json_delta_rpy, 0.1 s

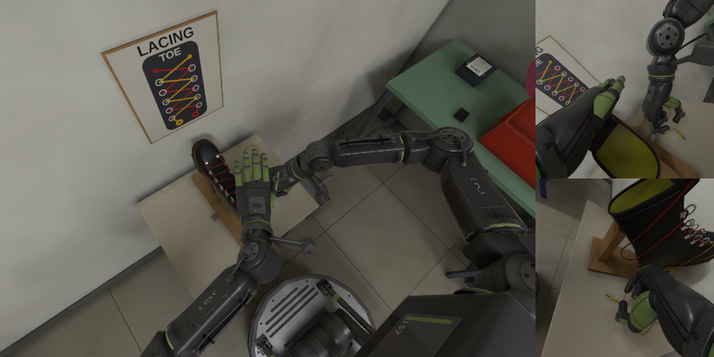R 487 -105 32, 0 0 -100, 43 90 0, 7, tips 18 31 107, 18 63 108, 6 44 74, -10 40 66, -21 39 59. L 484 -32 168, 38 -24 -89, -72 53 -45, 30, tips 55 -104 74, 27 -143 97, 4 -153 102, -18 -145 97, -40 -123 85. Base. Camera 314 154 800, 27 -34 -90, -62 -78 11

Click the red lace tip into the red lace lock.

{"left": {"position": {"x": -0.4, "y": -0.2, "z": -3.3}}}
